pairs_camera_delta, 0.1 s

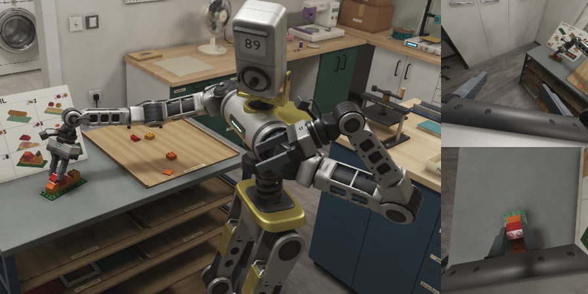R -571 97 1673, -30 95 11, -83 -32 46, 31. L 94 22 1096, -89 40 22, 7 -35 93, 110. Base. Camera 985, 7 -88 -47

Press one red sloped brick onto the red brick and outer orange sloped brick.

R: position x=+0 y=+1 z=+1 grip=-30 | L: position x=+0 y=+0 z=+0 | base forward=+0 left=+0 turn_left=+0.0
